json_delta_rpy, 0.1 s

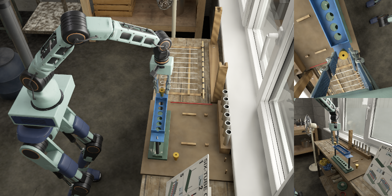R 553 113 1003, 1 0 -100, -100 9 -1, 35. Base. Camera 637 -850 2017, -11 66 -74, 99 12 -4

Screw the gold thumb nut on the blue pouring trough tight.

{"arm": {"position": {"x": -0.2, "y": 0.2, "z": -0.4}}}
